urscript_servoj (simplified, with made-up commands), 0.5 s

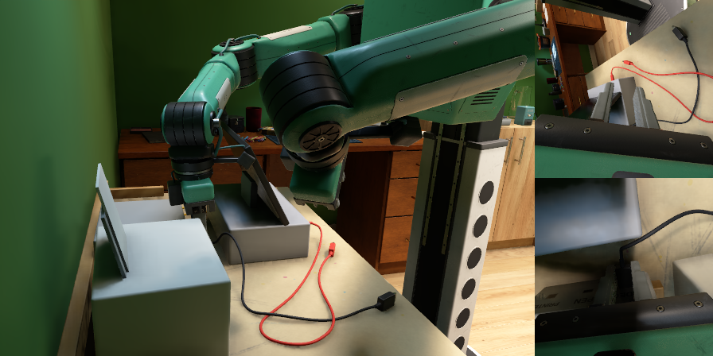R joints 77 1 -95 53 -93 80 69, 685 41 41, -8 2 -100, 29 96 0, 20. L joints 93 39 -112 64 -36 102 147, 600 276 195, -64 -46 -62, 50 37 -78, 28. Torso joints 683. Camera 988 694 372, -53 -80 -28, -84 55 4
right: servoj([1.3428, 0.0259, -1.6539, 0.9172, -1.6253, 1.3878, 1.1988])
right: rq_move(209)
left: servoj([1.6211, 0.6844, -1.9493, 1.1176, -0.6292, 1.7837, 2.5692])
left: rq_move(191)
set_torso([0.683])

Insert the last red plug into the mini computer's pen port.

right: servoj([1.3436, 0.0222, -1.6532, 0.9085, -1.6237, 1.3906, 1.1938])
right: rq_move(179)
left: servoj([1.6257, 0.6889, -1.9496, 1.1275, -0.6335, 1.7770, 2.5717])
left: rq_move(177)
